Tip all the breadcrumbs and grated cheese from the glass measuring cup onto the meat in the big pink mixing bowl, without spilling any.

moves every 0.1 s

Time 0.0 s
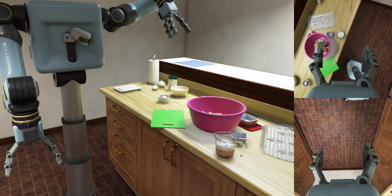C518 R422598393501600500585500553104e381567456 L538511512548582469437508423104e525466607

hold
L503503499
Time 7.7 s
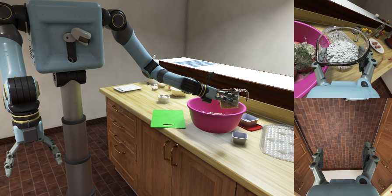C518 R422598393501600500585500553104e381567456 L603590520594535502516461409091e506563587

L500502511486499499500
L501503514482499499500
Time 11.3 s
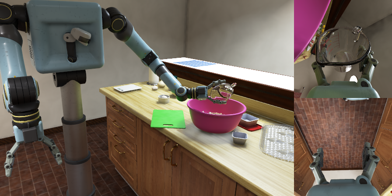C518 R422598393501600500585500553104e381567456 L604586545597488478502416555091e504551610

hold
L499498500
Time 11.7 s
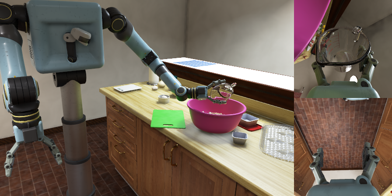C518 R422598393501600500585500553104e381567456 L603586545597488478502416555091e504550610

hold
hold
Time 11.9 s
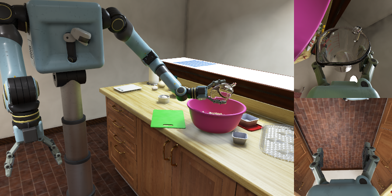C518 R422598393501600500585500553104e381567456 L603585545597488478502416555091e504550611

hold
hold
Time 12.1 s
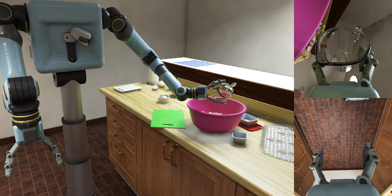C518 R422598393501600500585500553104e381567456 L603585545597488478502416555091e504550611

hold
hold
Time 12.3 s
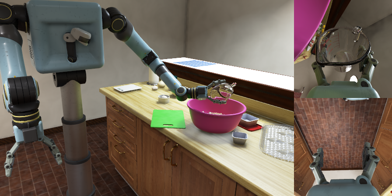C518 R422598393501600500585500553104e381567456 L603585545597488478502416555091e504550611

hold
hold
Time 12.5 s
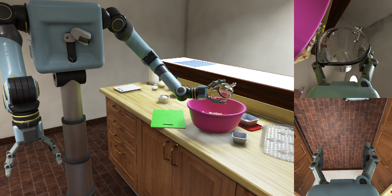C518 R422598393501600500585500553104e381567456 L603585545597488478502416555091e504550611

hold
L500498497504500501500
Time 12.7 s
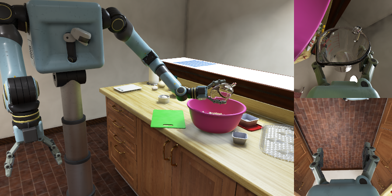C518 R422598393501600500585500553104e381567456 L603585545597488478502416555091e504550611

L500498493508500501500
L500498489514500501500
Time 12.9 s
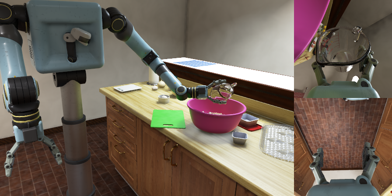C518 R422598393501600500585500553104e381567456 L604585544597490477503414550091e504550611

L501498486518500501500
L501498485520500502500
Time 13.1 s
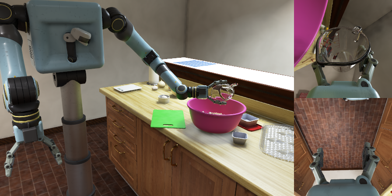C518 R422598393501600500585500553104e381567456 L604585541597494476504408539091e505549610

L501499485520500502500
L500499485519501502500
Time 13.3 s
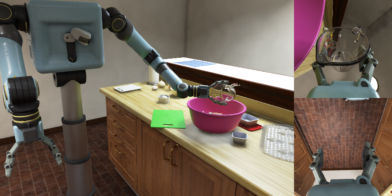C518 R422598393501600500585500553104e381567456 L604585538597499476506403526091e506549610

L500499484519501502500
L499499484520501502500
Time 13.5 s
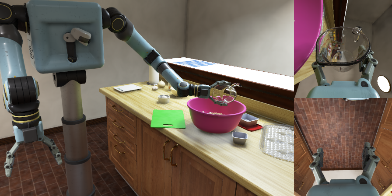C518 R422598393501600500585500553104e381567456 L604585535597504476507401512091e507549609

L499499484520502502500
L498499483520502502500
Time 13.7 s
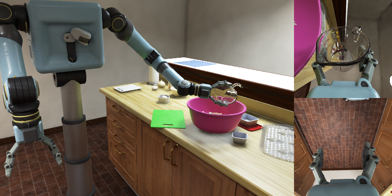C518 R422598393501600500585500553104e381567456 L604586531597510476509400498091e508549608

L498498483520503501500
L496499483520503501500
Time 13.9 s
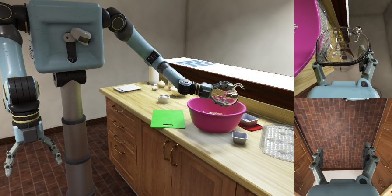C518 R422598393501600500585500553104e381567456 L604586528596514476510402483091e509550606

L496499483520503501500
L496499483519503501500
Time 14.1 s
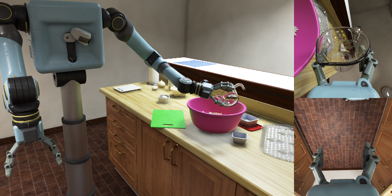C518 R422598393501600500585500553104e381567456 L603586524595519476511405469091e509552604

L496499482519504500500
L495500480520504500500
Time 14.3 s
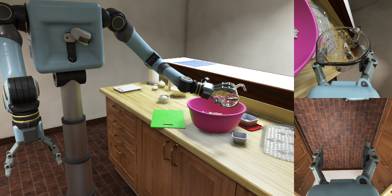C518 R422598393501600500585500553104e381567456 L603586520595523477511411457091e508554601

L494501479520504500500
L493502477519505500500
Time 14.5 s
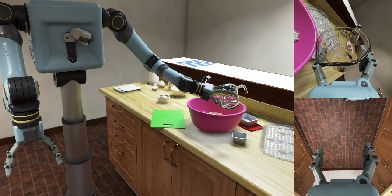C518 R422598393501600500585500553104e381567456 L602586516594526478510418444091e507557597

L493503475519505499500
L493504473519505499500
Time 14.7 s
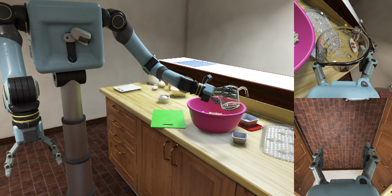C518 R422598393501600500585500553104e381567456 L600587511593529478507426433091e506561592

L492504472519506499500
L491504470519507499500
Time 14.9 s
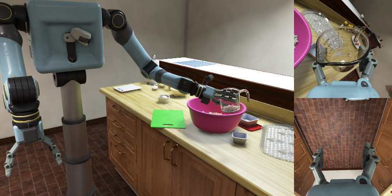C518 R422598393501600500585500553104e381567456 L599588505592532479504436423091e504565586

L491506470519507498500
L492508470518507497500
